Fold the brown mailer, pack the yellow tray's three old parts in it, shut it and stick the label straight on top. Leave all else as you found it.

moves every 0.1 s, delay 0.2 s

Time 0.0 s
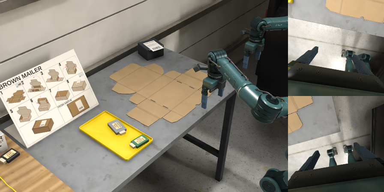C536 R637750660500600500570500572110e707706685 L573744570500600500569500572110e607702505

hold
R500498500 L500498500
R500493500e500493500 L500493500e500493500
R500486500e500486500 L500486500e500486500
R500480500e500480500 L500480500e500481500
R500476500e500477499 L500476500e500478501
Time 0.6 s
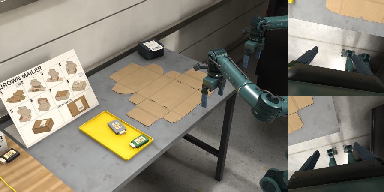C536 R637747660500600500570500572110e707703685 L573741570500600500569500572110e607699505

R500475500e500478499 L500475500e500478501
R500480500e500481500 L500479500e500481500
R500482500e500481500 L500481500e500481500
R500481500e500481500 L500481500e500481500
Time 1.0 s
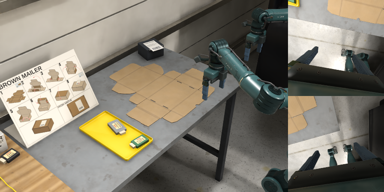C536 R637737660500600500570500572110e707694685 L573730570500600500569500572110e607690505

R500480500e500481500 L500481500e500481500
R500481500e500481500 L500481500e500480500
R500481500e500481500 L500481500e500480500
R500481500e500481500 L500481500e500481500
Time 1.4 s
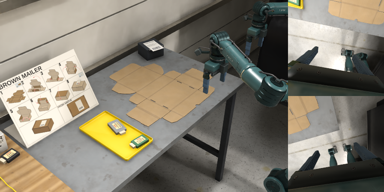C536 R637728660500600500570500572110e707685685 L573721570500600500569500572110e607682505

R500481500e500481500 L500482500e500481500
R500482500e500481500 L500482500e500481500
R500482500e500481500 L500482500e500481500
R500482500e500482500 L500482500e500482500
